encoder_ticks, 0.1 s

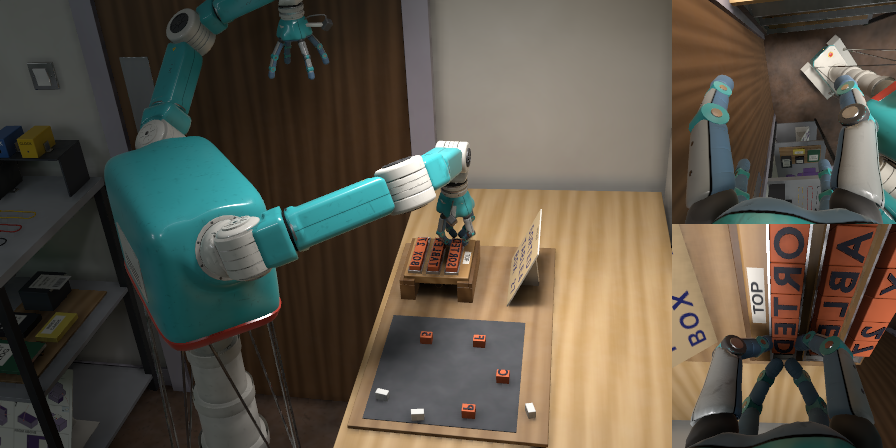R joints 99 36 -101 67 -68 68 128, 578 -140 89, 6 6 -100, -13 99 5, 20, tips 0 -23 123, 22 0 122, 0 10 118, -10 0 118. L joints 126 72 -88 85 -56 111 -47, 420 301 419, 0 0 -100, 0 -100 0, 126, tips 0 73 123, 73 0 123, 0 -73 123, -73 0 123. Torso joints 445. Base. Camera -295 -1533 1092, 33 80 -50, 89 -44 -11
3174,2453,899,2807,1277,2817,3502,20,0,-23,123,22,0,122,0,10,118,-10,0,118,3485,2866,1050,3013,1415,3309,1517,126,0,73,123,73,0,123,0,-73,123,-73,0,123,445,0,0,2048

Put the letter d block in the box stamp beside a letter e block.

3174,2454,899,2808,1277,2817,3502,5,0,-19,121,16,-1,120,0,10,118,-10,0,118,3485,2865,1050,3013,1415,3309,1517,126,0,73,123,73,0,123,0,-73,123,-73,0,123,445,0,0,2048
